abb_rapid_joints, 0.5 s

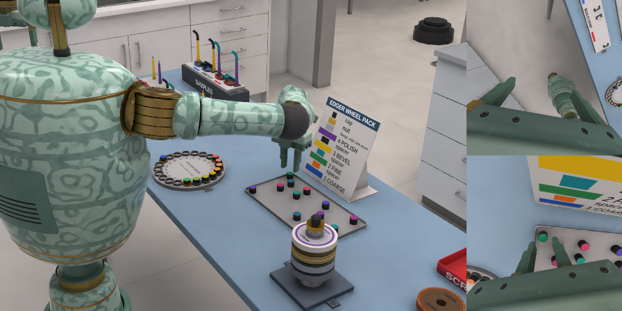R joints 78 53 -87 76 111 -93 63, 520 -390 51, -1 0 -100, -22 -98 0, 32. L joints 156 74 -134 95 153 -131 77, 394 483 336, 0 0 -100, 23 -97 0, 110. Torso joints 386. Base. Camera -941 -879 911, 80 37 -47, 42 -91 0
T_ROB_R: MoveAbsJ [78.2,53.2,-87.4,75.7,110.8,-92.6,63.5], vmax, fine, tool0;
T_ROB_R: g_MoveTo 32.4;
T_ROB_L: MoveAbsJ [155.7,74.1,-134.4,95.0,153.1,-130.7,77.5], vmax, fine, tool0;
T_ROB_L: g_MoveTo 110.0;
Set_torso [386.1];
Set_base [0.0,0.0,0.0];

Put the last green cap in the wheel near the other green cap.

T_ROB_R: MoveAbsJ [77.3,52.4,-87.2,74.1,109.7,-91.4,62.1], vmax, fine, tool0;
Set_base [0.0,0.1,0.0];
